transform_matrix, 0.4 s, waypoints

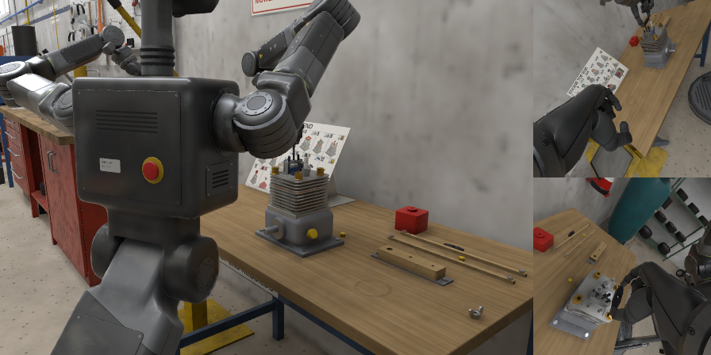R 398 -113 1045, 1 -4 -100, -47 -88 3, 31, tips 15 15 125, 15 77 125, 6 45 62, -10 42 56, -22 42 51. L 412 363 1113, 0 0 -100, -50 87 1, 12, tips 17 -28 106, 17 -67 108, 6 -43 74, -10 -40 66, -21 -39 59. Base. Camera -688 -572 1233, 87 42 -24, 43 -90 -1
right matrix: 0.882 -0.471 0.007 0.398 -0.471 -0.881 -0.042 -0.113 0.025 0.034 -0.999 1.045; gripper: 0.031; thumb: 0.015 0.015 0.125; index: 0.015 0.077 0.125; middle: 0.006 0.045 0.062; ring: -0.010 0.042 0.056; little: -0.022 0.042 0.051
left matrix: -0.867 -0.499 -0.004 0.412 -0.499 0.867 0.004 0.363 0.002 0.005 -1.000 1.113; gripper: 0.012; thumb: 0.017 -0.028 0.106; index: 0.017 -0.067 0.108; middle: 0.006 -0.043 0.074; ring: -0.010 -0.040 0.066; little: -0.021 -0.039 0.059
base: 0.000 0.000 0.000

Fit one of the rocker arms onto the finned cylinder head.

right matrix: 0.882 -0.470 0.005 0.398 -0.470 -0.882 -0.042 -0.114 0.024 0.035 -0.999 1.024; gripper: 0.016; thumb: 0.016 0.028 0.123; index: 0.016 0.065 0.124; little: -0.021 0.041 0.051
left matrix: -0.874 -0.486 -0.004 0.412 -0.486 0.874 0.004 0.363 0.001 0.006 -1.000 1.113; gripper: 0.013; index: 0.017 -0.066 0.108; middle: 0.006 -0.043 0.073; ring: -0.010 -0.041 0.065; little: -0.022 -0.041 0.058
base: 0.000 0.000 0.001
